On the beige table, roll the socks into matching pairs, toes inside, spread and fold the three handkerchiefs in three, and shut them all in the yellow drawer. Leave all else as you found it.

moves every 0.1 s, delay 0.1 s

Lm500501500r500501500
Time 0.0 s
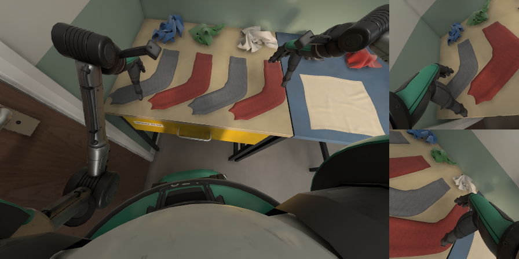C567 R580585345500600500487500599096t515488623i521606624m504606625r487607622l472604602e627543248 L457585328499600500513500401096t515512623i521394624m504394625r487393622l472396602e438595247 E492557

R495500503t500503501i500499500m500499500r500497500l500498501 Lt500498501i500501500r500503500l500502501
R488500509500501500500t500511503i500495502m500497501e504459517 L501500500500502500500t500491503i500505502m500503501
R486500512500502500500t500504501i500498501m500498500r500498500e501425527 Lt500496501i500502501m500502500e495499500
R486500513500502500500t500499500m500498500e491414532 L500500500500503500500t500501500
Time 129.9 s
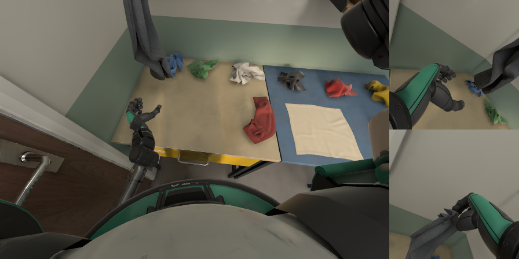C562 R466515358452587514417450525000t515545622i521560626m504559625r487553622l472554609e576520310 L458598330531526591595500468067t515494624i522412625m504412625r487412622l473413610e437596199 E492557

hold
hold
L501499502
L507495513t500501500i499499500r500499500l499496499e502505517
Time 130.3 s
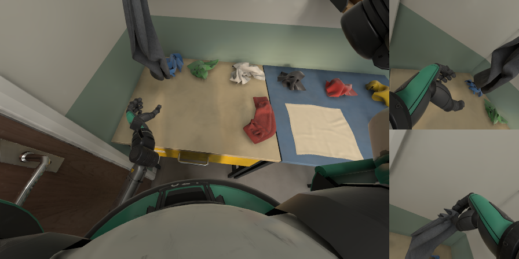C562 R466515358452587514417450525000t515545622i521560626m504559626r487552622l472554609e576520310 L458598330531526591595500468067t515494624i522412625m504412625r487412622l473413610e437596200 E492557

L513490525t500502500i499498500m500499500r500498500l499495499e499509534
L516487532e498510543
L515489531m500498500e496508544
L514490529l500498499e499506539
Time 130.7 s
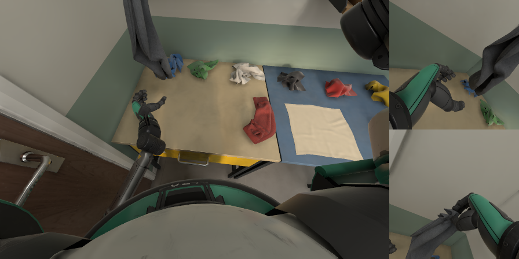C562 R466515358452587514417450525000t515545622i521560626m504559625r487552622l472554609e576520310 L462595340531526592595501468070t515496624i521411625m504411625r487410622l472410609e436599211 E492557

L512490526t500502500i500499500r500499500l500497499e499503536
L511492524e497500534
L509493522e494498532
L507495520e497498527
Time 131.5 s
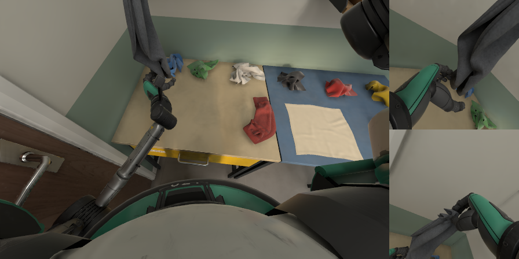C562 R466515358452587514417450525000t515545622i521560626m504559625r487552622l472554609e576520310 L469590358531526592595500468072t515497624i521410625m504410625r487409622l472407608e434600237 E492557

L504497514
L503498512
L502499510
L501499505
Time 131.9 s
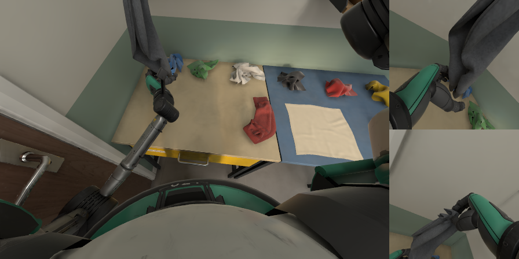C562 R466515358452587514417450525000t515545622i521560626m504559626r487553622l472554609e576520310 L471589364531526592595500468072t515497624i521410625m504410625r487409622l472407608e436599242 E492557

hold
L500499500
hold
hold
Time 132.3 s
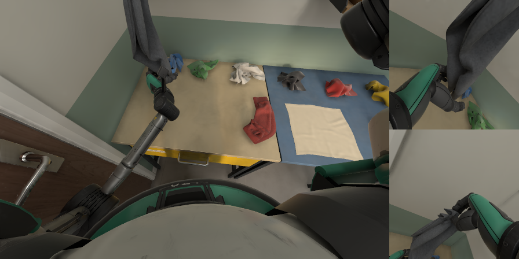C562 R466515358452587514417450525000t515545622i521560626m504559626r487552622l472554609e576520310 L471589365531526592595500468072t515497624i521410625m504410625r487409622l472407608e437598244 E492557

hold
hold
hold
hold
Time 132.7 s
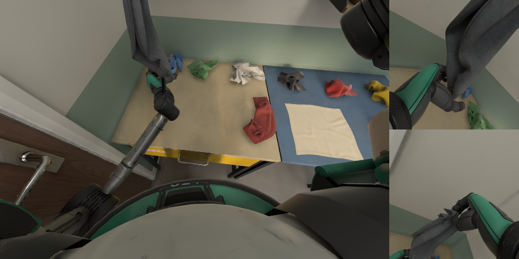C562 R466515358452587514417450525000t515545622i521560626m504559626r487552622l472554609e576520310 L471589365531526592595500468072t515497624i521410625m504410625r487409622l472407608e437598244 E492557

hold
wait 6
Lt500497500i500501500m500501500r500505500l500505501
Lt501491500i500504500m500502500r500506500l500506501
Lt500497500i500501500m500501500r500503500l500503501
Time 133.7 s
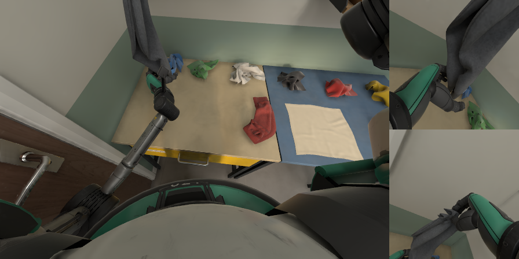C562 R466515358452587514417450525000t515545622i521560626m504559626r487552622l472554609e576520310 L471589365531526592595500468072t515497624i521410625m504410625r487410622l472409608e437598244 E492557

Lt500491500i500505500m500503500r500504500l500503500
Lt499500500i500502500r500501500l500500501
Lt500496500m500501500r500503500l500503500
Lt501489499i500506500m500504500r500504500l500504500
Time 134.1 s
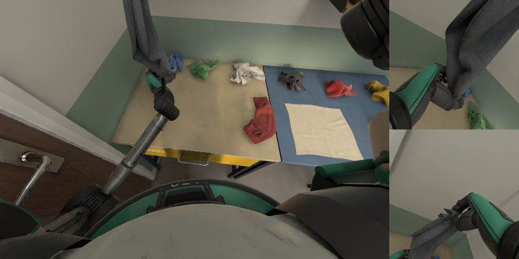C562 R466515358452587514417450525000t515545622i521560626m504559626r487552622l472554609e576520310 L471589365531526592595500468060t515489624i521414625m504413625r487416622l473414609e437598244 E492557

Lt500499500i500503500m500504500r500501500l500502500
Lt500493500i500505500r500504500l500503500
Lt500506500i501500500r500499500l500499500
Lt500502500i501502500m500504500r500502500l500502500
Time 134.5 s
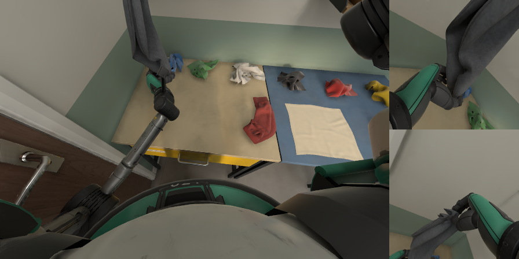C562 R466515358452587514417450525000t515545622i521560626m504559626r487552622l472554609e576520310 L471589365531526592595500468052t515484624i520418625m504417625r487418622l473416610e437598244 E492557

Li500501500
Lt500497500i500504500m500504500r500504500l500503500
Li500502500m501500500r500505500l500505500
Lt501487499i500506500m500502500r500505500
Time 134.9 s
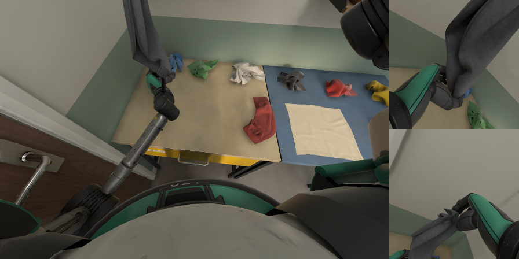C562 R466515358452587514417450525000t515545622i521560626m504559626r487552622l472554609e576520310 L471589365531526592595500468050t515486624i521421625m504421625r487420622l473419610e437598244 E492557

Lt500499500i500501500m500500501r500502500l500502500
Lt500491499i500506499m500504500r500504500l500504500
Lt499505501i500499500m500502500r500498500l500498500
Lt499501500i500501500m500504500r500501500l500500499
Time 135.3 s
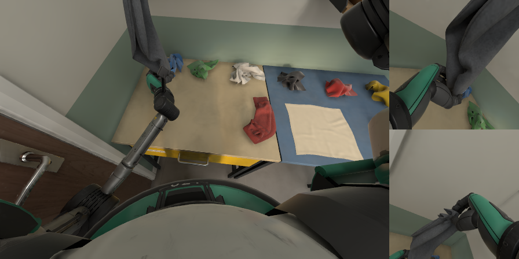C562 R466515358452587514417450525000t515545622i521560626m504559626r487552622l472554609e576520310 L471589365531526592595500468041t516479624i521425625m504422625r487425622l473423610e437598244 E492557

Lt500499500i500501500m500501500r500504500l500504500
Lt500498500i500502500m500502500r500503500l500501500
Li500501500r500504500l500504500
Lt501489498i500506499m500504499r500503500l500503500
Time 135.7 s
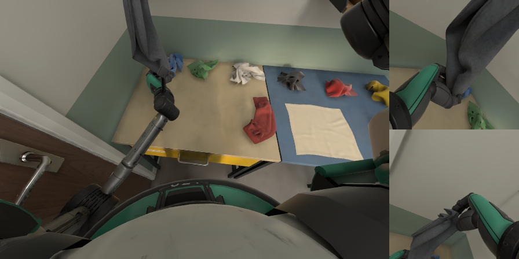C562 R466515358452587514417450525000t515545622i521560626m504559626r487552622l472554609e576520310 L471589365531526592595500468037t515478624i521427625m504425625r487428622l473426609e437598244 E492557

Lt500499500i500501500m500502500r500500499l500501500
Lt500496499i500502500r500502500l500503500
Lt499505501i500499501m500501501r500498500l500499500
Lt500501500i500503500m500504500r500501500l500501500
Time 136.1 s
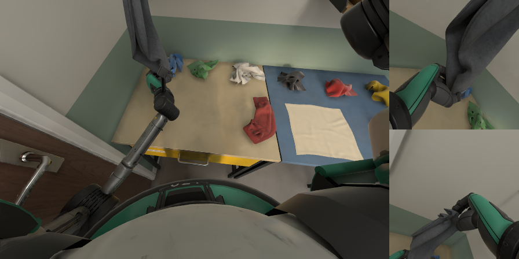C562 R466515358452587514417450525000t515545622i521560626m504559626r487552622l472554609e576520310 L471589365531526592595500468031t515474624i521429625m504428625r487430621l473428609e437598244 E492557

Lt500496500m500502500r500503500l500503500
Lt500499501i500502500m500502500r500502500l500501500
Lt500496500i500502500m500502500r500505500l500505500
Lt501489497i500507499m500505499r500505500l500505500
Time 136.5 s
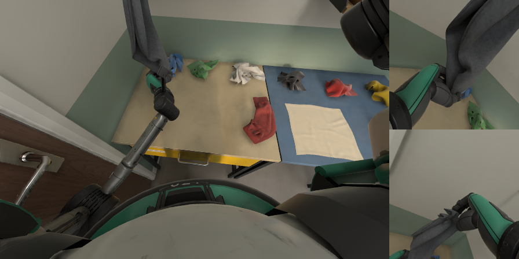C562 R466515358452587514417450525000t515545622i521560626m504559626r487552622l472554609e576520310 L471589365531526592595500468026t515472624i521432625m504430625r487432622l472430609e437598244 E492557

Lt500499500i500501500m500501500r500502500l500502500
Lt500493498i500503499m500502499r500502500l500503500
Lt499506502i500499501m500501501r500498500l500498500
Lt500497500i500503500m500502500r500503500l500503500
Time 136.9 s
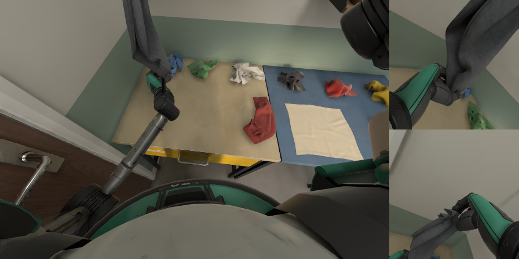C562 R466515358452587514417450525000t515545622i521560626m504559626r487552622l472554609e576520310 L471589365531526592595500468017t516467623i521436625m504433625r487436622l472434609e437598244 E492557

Lt500503502i500499501r500501500l500501500
Lt500498500i500502500m500501500r500503500l500503500
Lt501489497i500506498m500504499r500504500l500504500
Lt500498500i500504500m500504500r500502500l500502500
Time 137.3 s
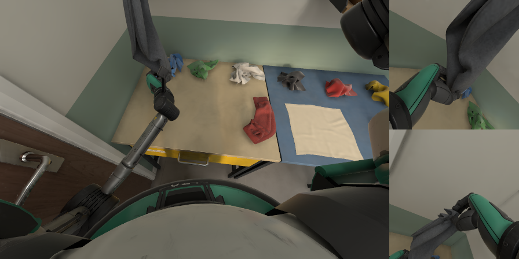C562 R466515358452587514417450525000t515545622i521560626m504559626r487552622l472554609e576520310 L471589365531526592595500468017t515468624i521437625m504435625r487438622l472436609e437598244 E492557

Lt500499500i500501500m500501500r500503500l500502500
Lt500493498i500504499m500502499r500502500l500502500
Lt500502500i500499500m500500501r500501500l500501500
Lt500495498i500503499m500502499r500502500l500503500
